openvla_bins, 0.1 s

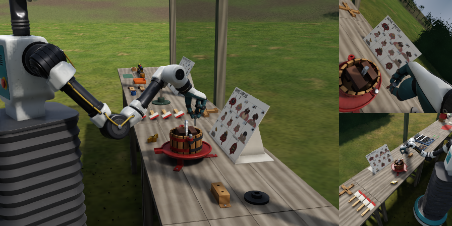R 111 8 1565, 5 95 30, 84 -20 49, 5, tips 16 34 124, 24 54 125, 6 56 125, -10 42 56, -22 41 51. Base. Camera 684, -1 -96 -28

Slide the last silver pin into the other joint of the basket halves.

123 119 144 128 112 123 0 128 128 128 128 128 128 128 128 128 128 128 128 128 128 128 128 128 128
